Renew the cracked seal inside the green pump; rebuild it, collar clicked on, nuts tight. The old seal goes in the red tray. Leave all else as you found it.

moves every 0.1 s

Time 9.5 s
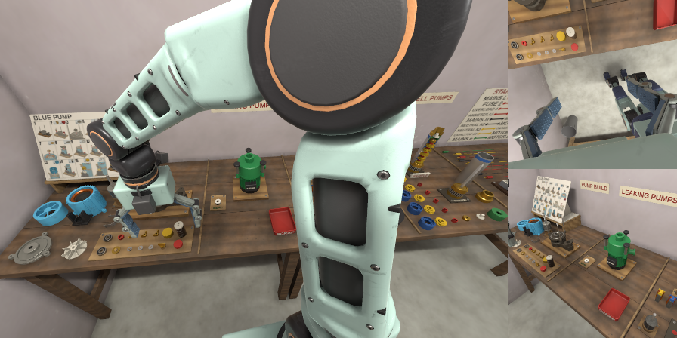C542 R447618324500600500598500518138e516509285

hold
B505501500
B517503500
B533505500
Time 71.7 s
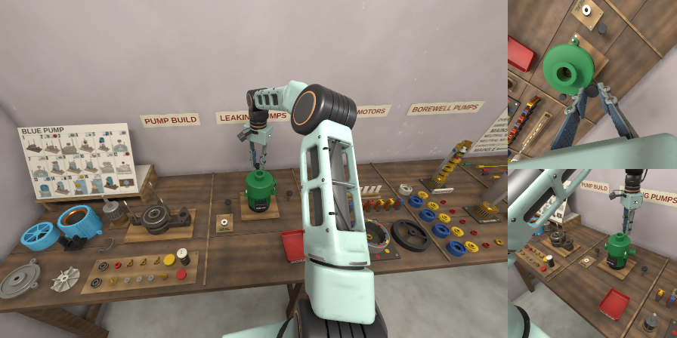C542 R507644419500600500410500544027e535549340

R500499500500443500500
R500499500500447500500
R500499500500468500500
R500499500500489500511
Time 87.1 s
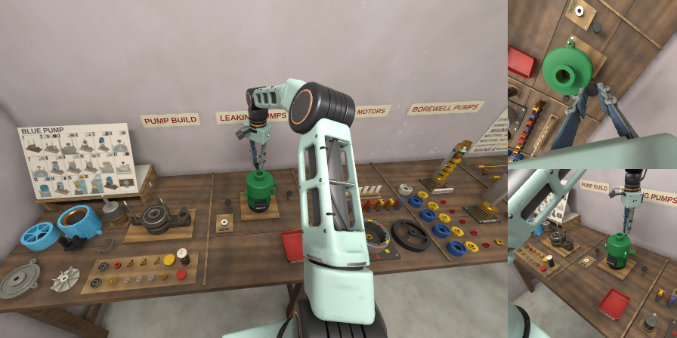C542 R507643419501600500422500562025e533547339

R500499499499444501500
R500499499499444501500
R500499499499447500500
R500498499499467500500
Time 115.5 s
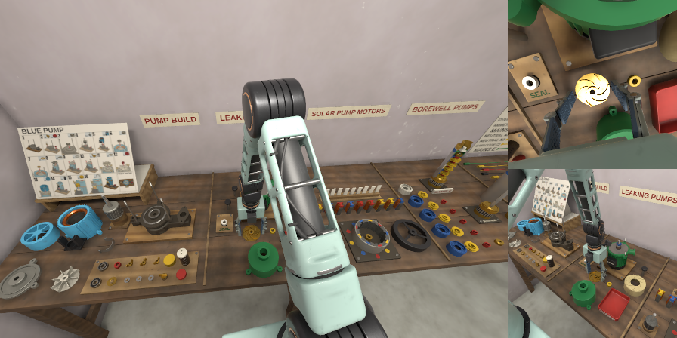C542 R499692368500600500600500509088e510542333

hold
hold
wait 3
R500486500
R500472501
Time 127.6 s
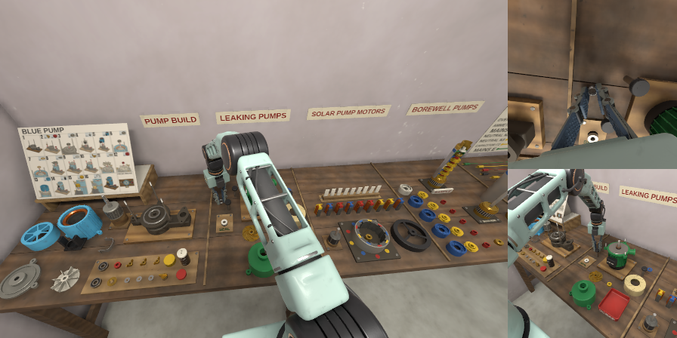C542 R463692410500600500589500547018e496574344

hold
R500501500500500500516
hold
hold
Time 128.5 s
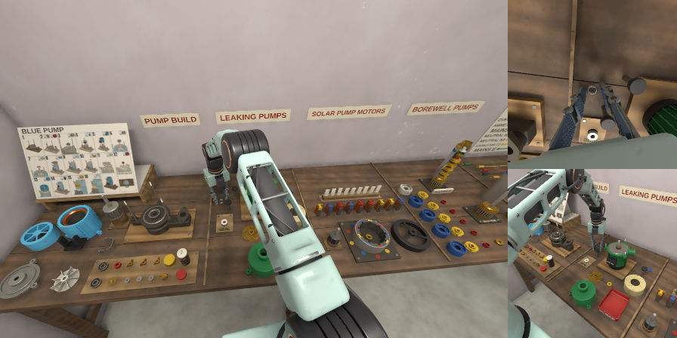C542 R464688410500600500589500547034e497573343

R510461498
R517457498500500500507
R522456498
R525457496
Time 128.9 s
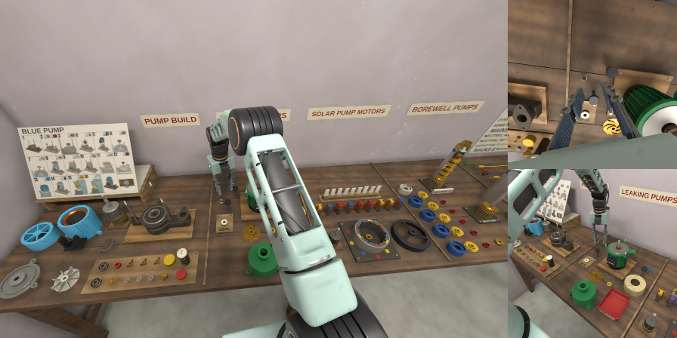C542 R471669409500600501588500547041e502557339

R528459496
R531460496
R533461496
R534463495
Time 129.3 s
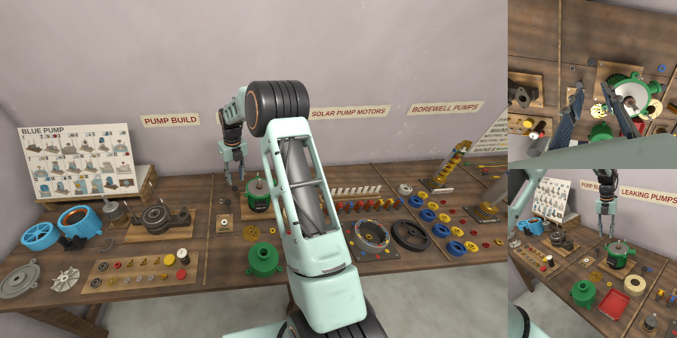C542 R483654407499600501588500547041e511543333

R536467494
R537470495
R537477495
R534487495
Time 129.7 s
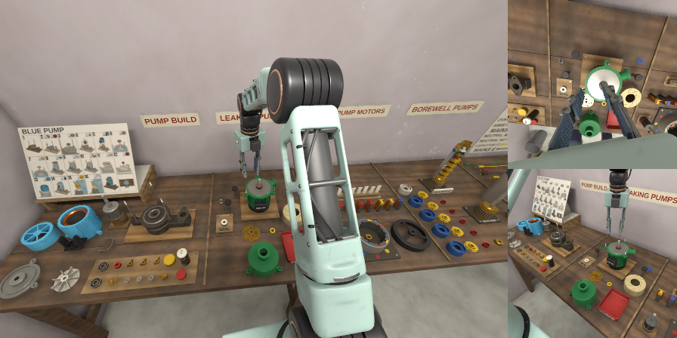C542 R501640404500600501588500547041e520533327

R527502496
R518516497
R510530499
R504538500
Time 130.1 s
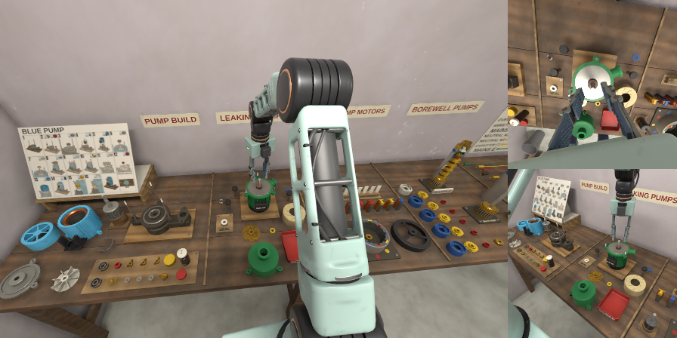C542 R508649403500600500588500547041e524533328

R500533500
R499524499
R500511500500500500500
R500503500
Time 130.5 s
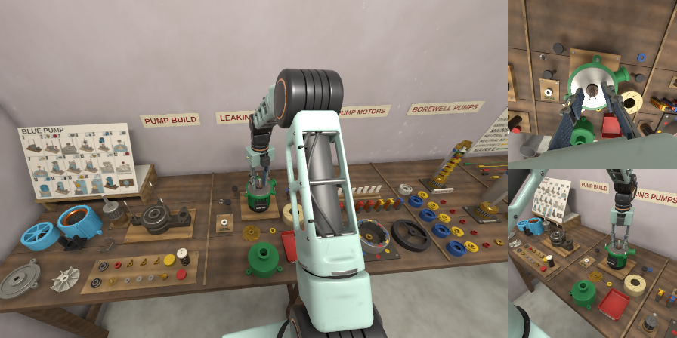C542 R508658403500600500588500547041e523538332

R500500500
R500500499500500500473
R500500500
hold
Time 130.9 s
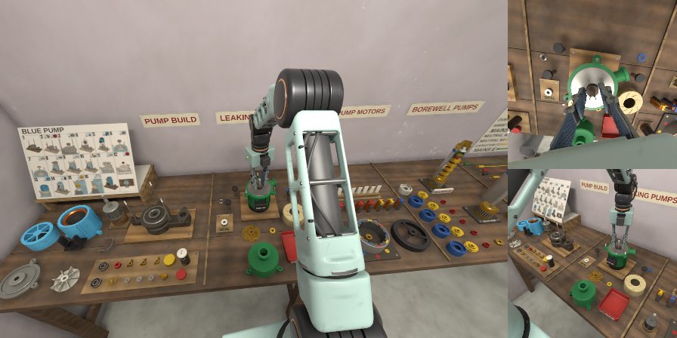C542 R508658403500600500588500547030e523538332

hold
hold
hold
hold
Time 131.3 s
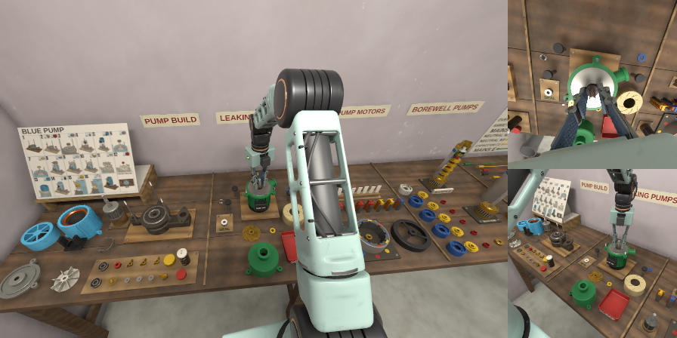C542 R508658403500600500588500547024e523538332

hold
R500486500
R500473500
R500465500
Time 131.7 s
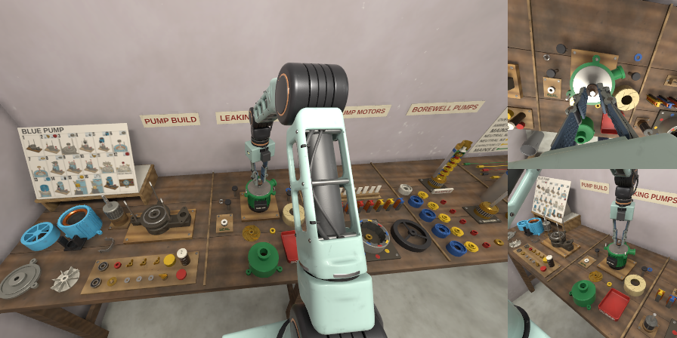C542 R508650403500600500588500547024e523535330

R500467499
R503477495
R507489490
R514502481
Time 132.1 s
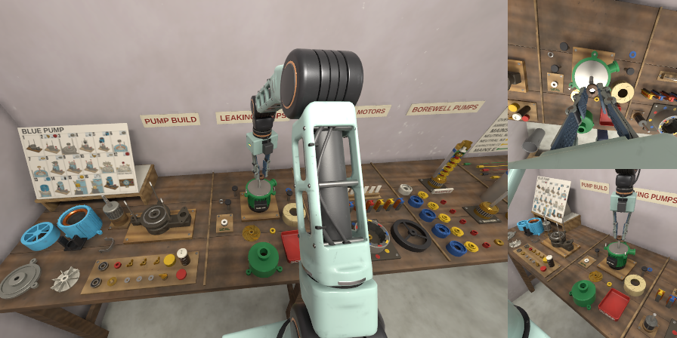C542 R510642400500600500588500547024e525530324

R520512473
R523519467
R525524465
R524526465
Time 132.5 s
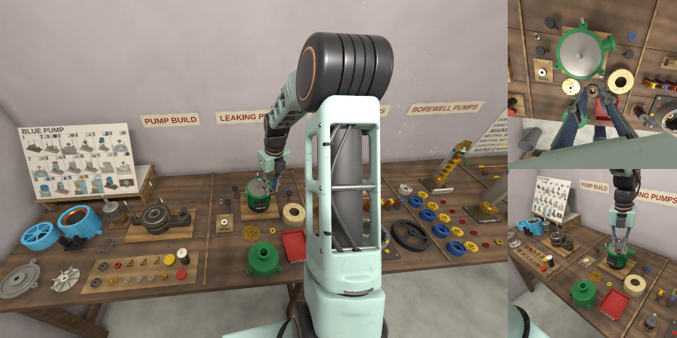C542 R519649387500600501588500547024e529525319

R524526465
R524527465
R524528465
R523528466
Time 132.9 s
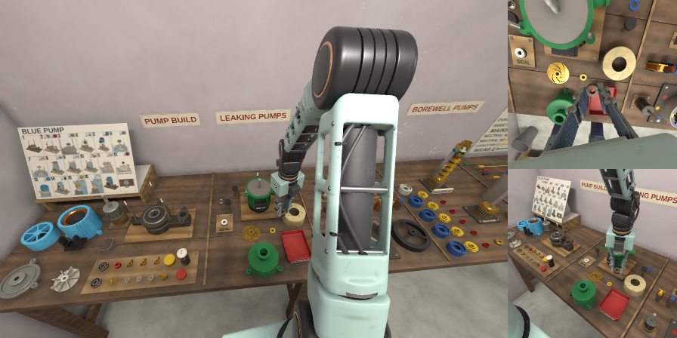C542 R531663370500600500588500547024e533523316

R523529467
R523530467
R522530468
R517525475
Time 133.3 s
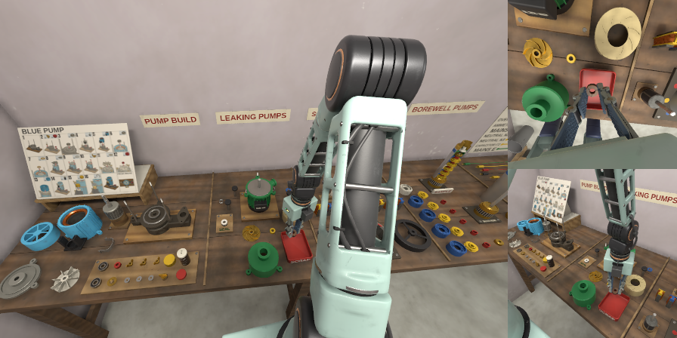C542 R540675357500600500588500547024e539525319

R512521481
R507511490
hold
hold
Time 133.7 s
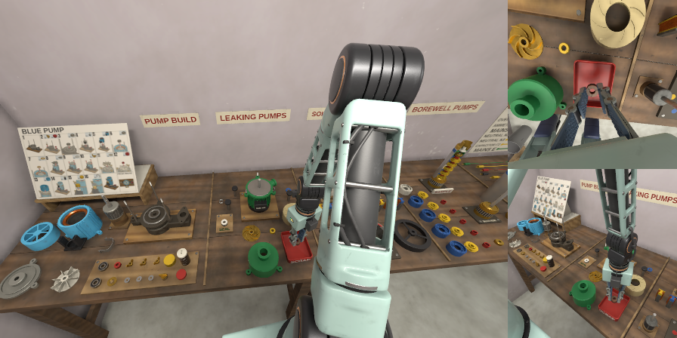C542 R543680352500600500588500547024e541528322

hold
R500512500
R500523500
R500523501
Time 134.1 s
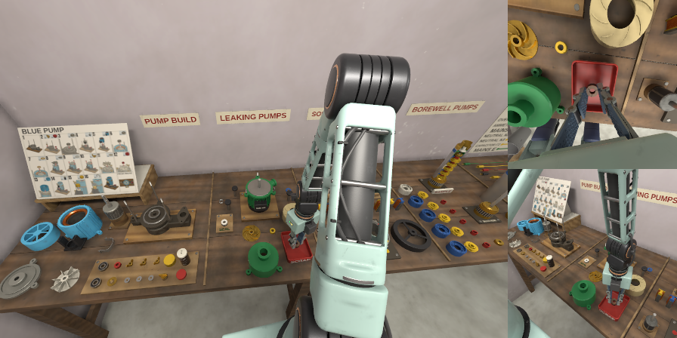C542 R543685352500600500588500547024e541532325

R499518500
R499510500
hold
hold
hold
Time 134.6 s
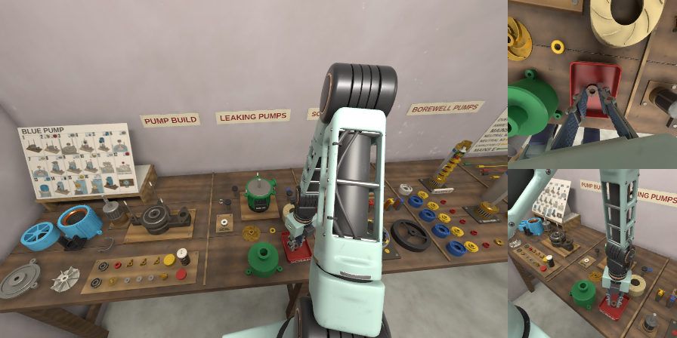C542 R543690352500600500588500547024e541535329

R501500500500500500517
hold
hold
hold
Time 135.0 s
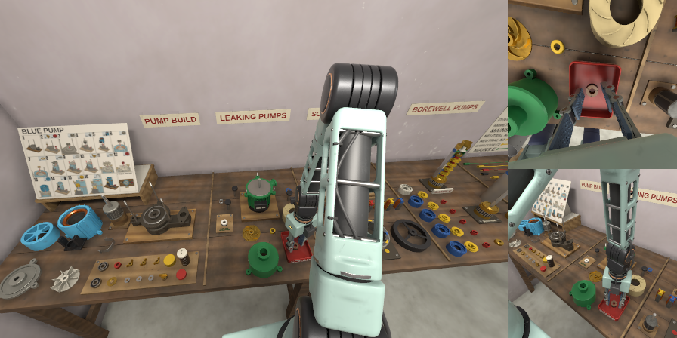C542 R543690352500600500588500547041e541536329

hold
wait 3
R499487500
R498475501
R492473502
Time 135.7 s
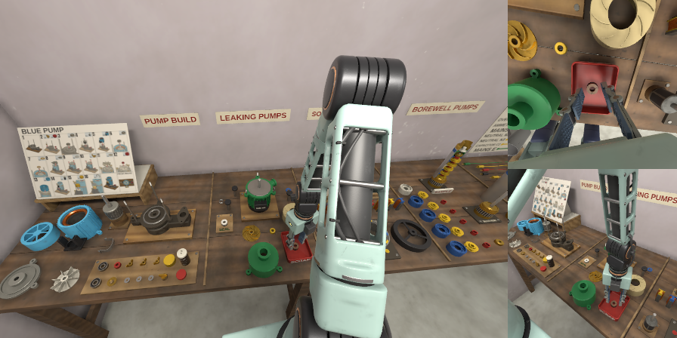C542 R543685353500600500588500547041e541531325

R482478506
R469484512
R458490515
R453495517
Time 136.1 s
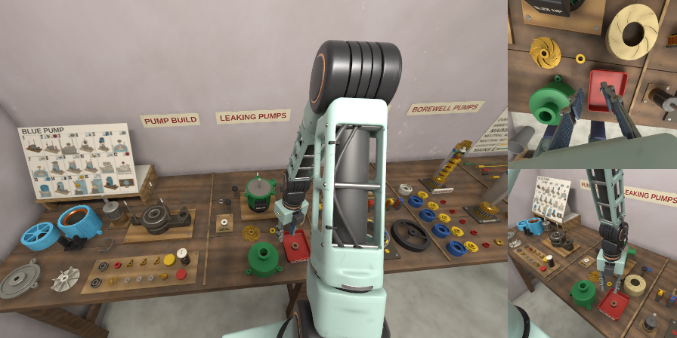C542 R530677357500600500588500547041e532527321

R452498518
R452500518
R452502518
R452504518
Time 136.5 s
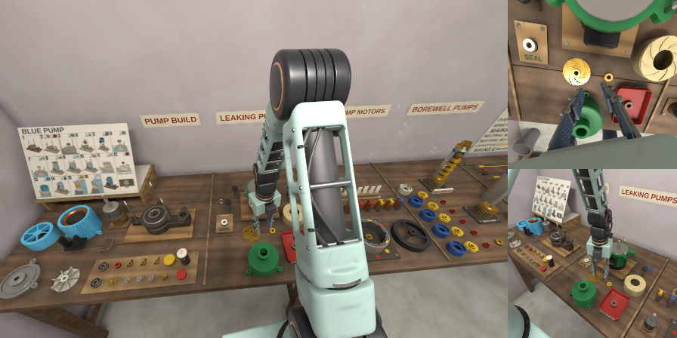C542 R509677365500600500588500547041e519530324

R452505518
R452506518
R452507517
R454508517
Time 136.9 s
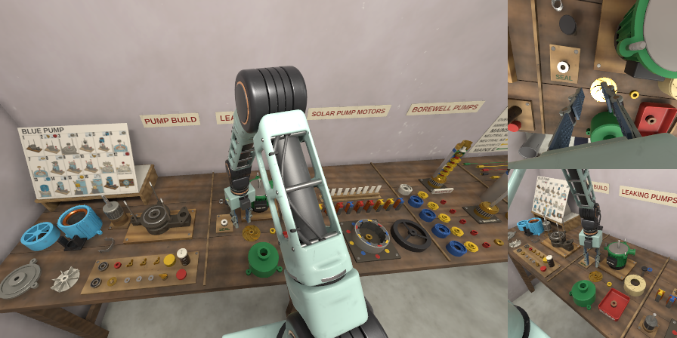C542 R487680373500600499588500547041e506537327

R456508517
R463509514
R473509509
R486505505
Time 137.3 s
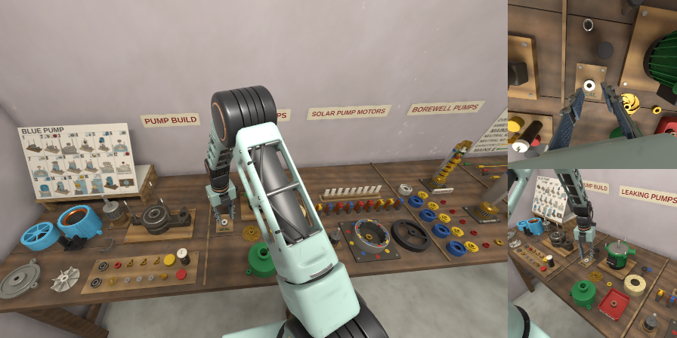C542 R472683378500600499588500547041e497545330

hold
hold
R501500500
R500501500
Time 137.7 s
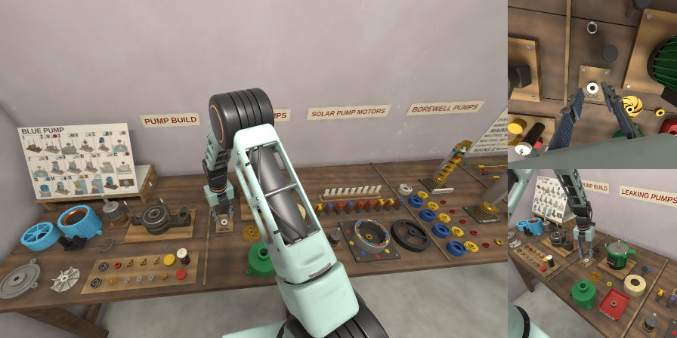C542 R470684379500600500588500547041e496546330

R501506500
R502512499
R501513499
R500510500
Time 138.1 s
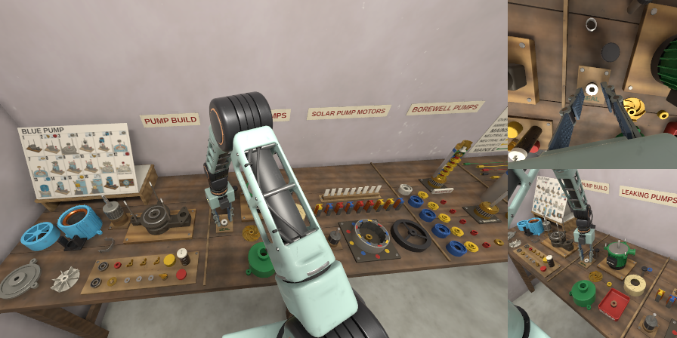C542 R471687379500600500588500547041e496548331

R500505500
hold
hold
R500500500500500500473
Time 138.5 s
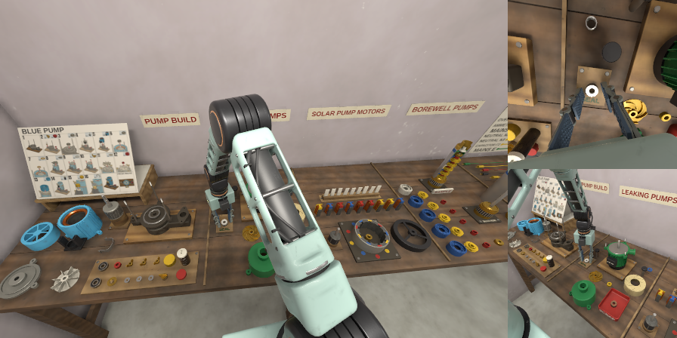C542 R471689379500600500588500547041e496549332

R500500500
hold
hold
hold
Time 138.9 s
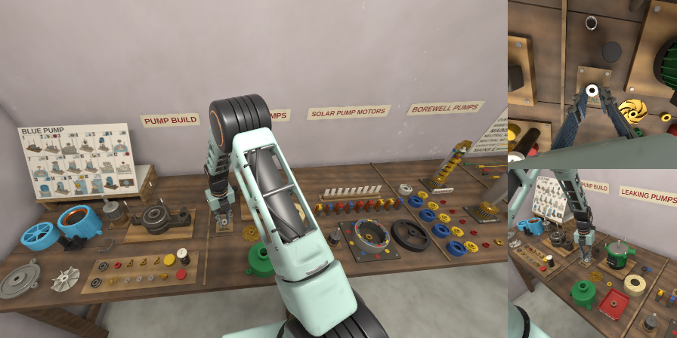C542 R471689379500600500588500547024e496549332

hold
hold
hold
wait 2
R500486500
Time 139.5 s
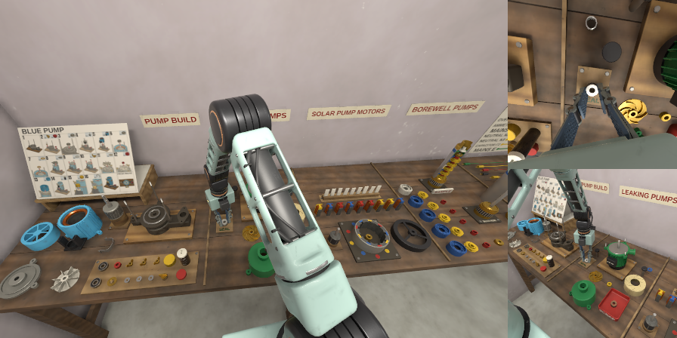C542 R471689379500600500588500547024e496549332

R501471501
R503460502
R506454504
R510452507
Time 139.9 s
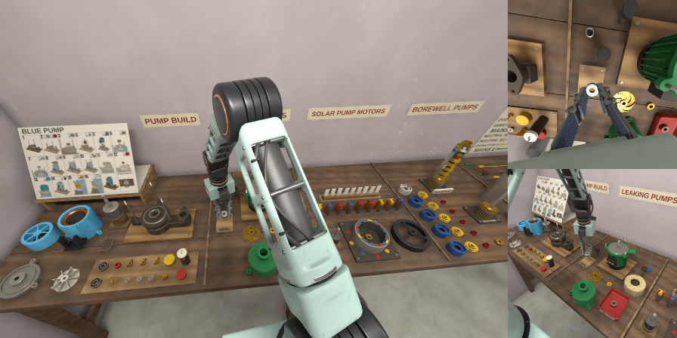C542 R472673380500600500588500547024e500539326

R515454509
R521457513
R525461516
R529465520
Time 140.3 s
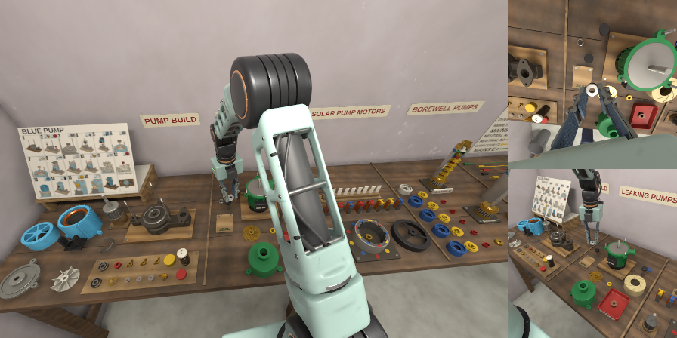C542 R481653385500600500588500547024e508530321

R532470522
R536476524
R539482525
R538491525
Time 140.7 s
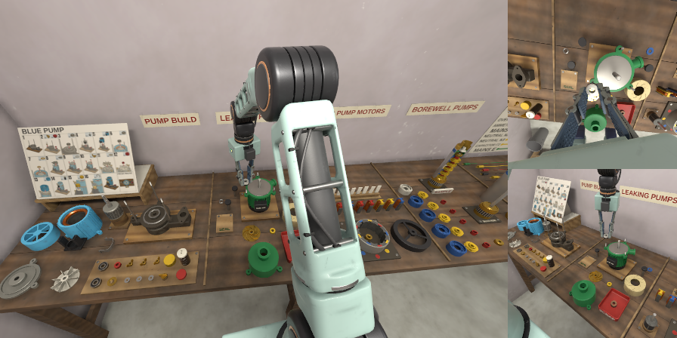C542 R494643394500600500588500547024e516528322

R535498523
R526506516
R515512509
R505509504
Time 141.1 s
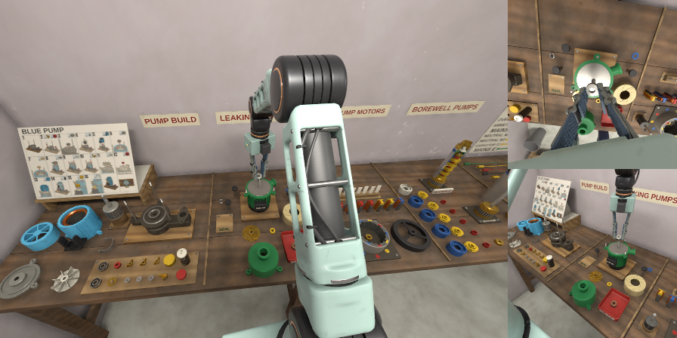C542 R508644402500600499588501547024e521532326

hold
R500500500501501500500
hold
R500500500500500500500
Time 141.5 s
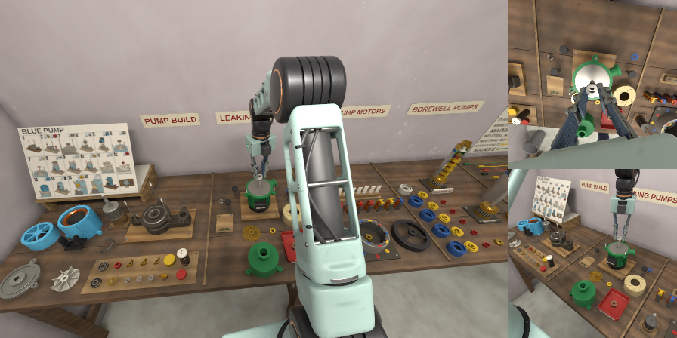C542 R508645403500600500589500546024e521532326

hold
R500502499
R500505499
R500506500
R500506500
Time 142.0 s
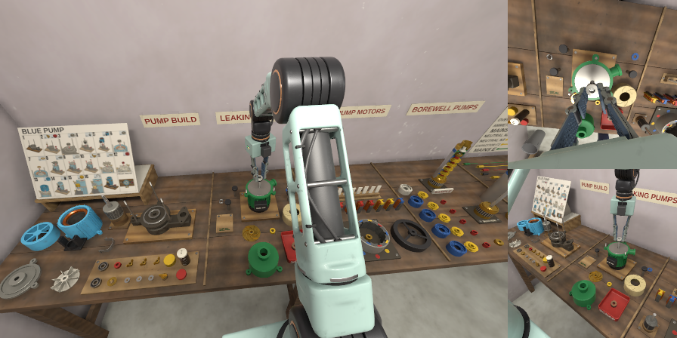C542 R508646403500600500589500546024e521533327

R500506500
R500505500
R500505500
R500505500
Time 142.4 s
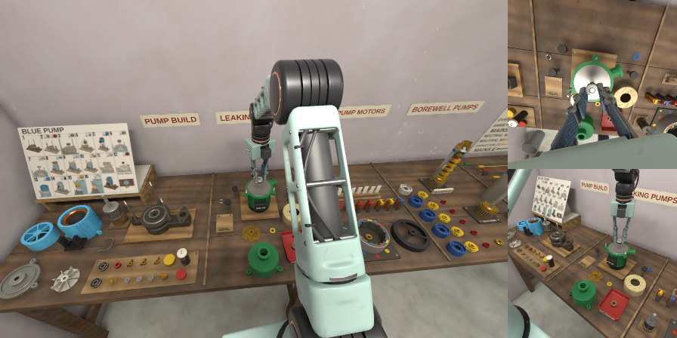C542 R508649403500600500589500546024e520534328

R500506500
R500506500
R500506500
R500505500
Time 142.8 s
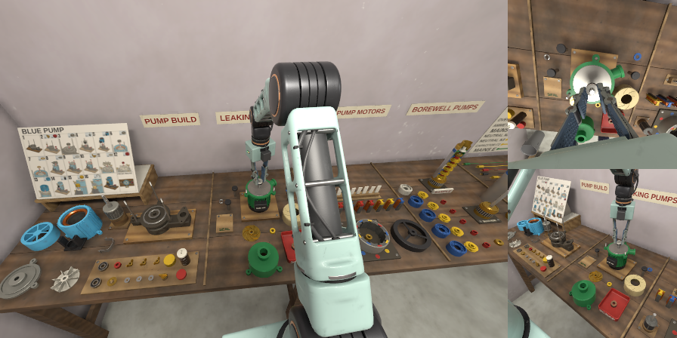C542 R508651403500600500589500546024e520535329

R500505500
R500505500
R500506500
R500506500
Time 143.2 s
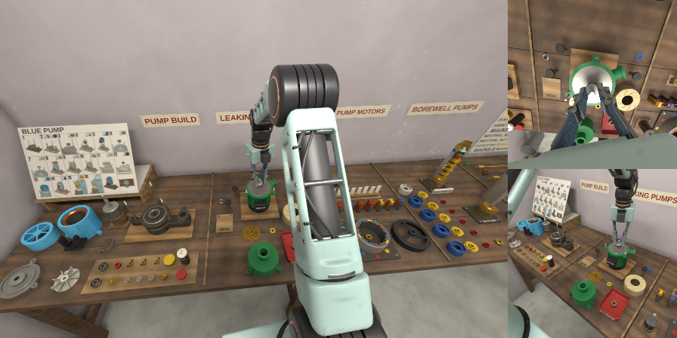C542 R508654403500600500589500546024e520536330

R500505500
R500505500
R500506500
R500506500
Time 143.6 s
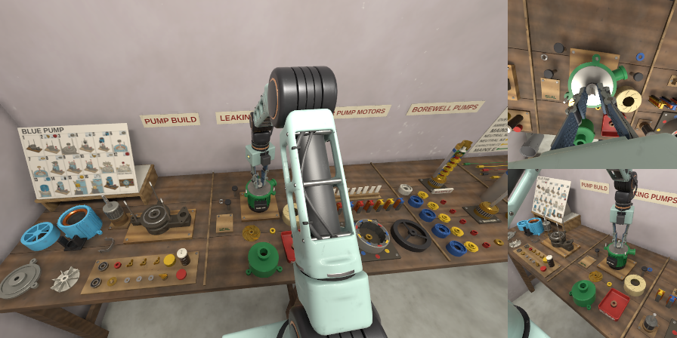C542 R508656403500600500589500546024e520537331

R500505500
R500504500
R500503500
hold
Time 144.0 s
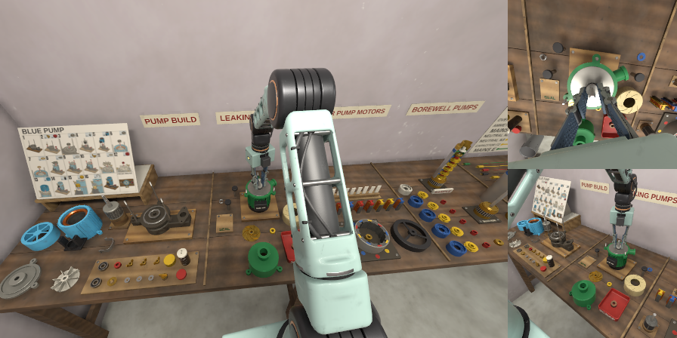C542 R508657403500600500589500546024e520538331

hold
R500500500
hold
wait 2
R500500501500500500517
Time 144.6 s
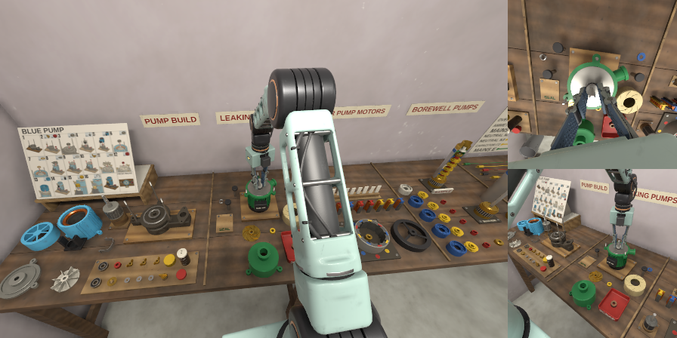C542 R508657403500600500589500546024e520537331

hold
hold
hold
hold
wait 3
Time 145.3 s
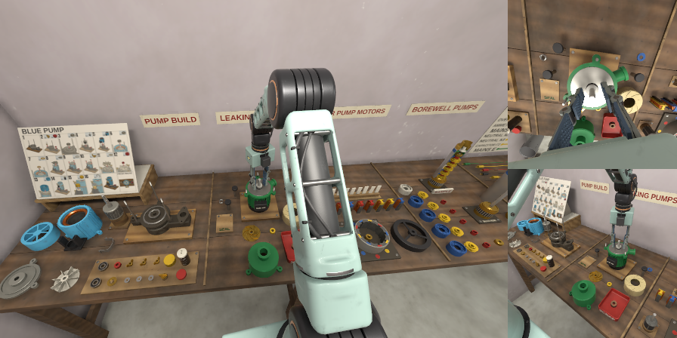C542 R508657403500600500589500546041e520538331

R500487499
R500474499
R499467499
R495469501500500500493
